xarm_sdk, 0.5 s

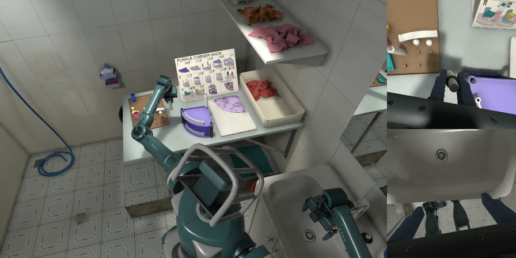R 380 -202 181, 0 0 -100, -18 -98 0, 110. L 243 761 191, 18 30 -94, 87 -50 1, 20. Base. Camera -171 -304 1165, 31 60 -74, 85 -52 -6
right.set_servo_cartesian([380.5, -201.7, 181.2, 179.9, 0.1, -10.1])
right.set_gripper_position(850)
left.set_servo_cartesian([243.3, 760.7, 190.7, 179.3, -20.5, 60.6])
left.set_gripper_position(151)
base.move(0.0, 0.0, 0.0)

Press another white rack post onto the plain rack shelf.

right.set_servo_cartesian([380.8, -201.3, 181.5, 179.9, 0.0, -10.1])
left.set_servo_cartesian([288.5, 710.0, 209.3, 178.8, -19.8, 55.2])
left.set_gripper_position(0)
base.move(0.0, 0.1, 0.0)
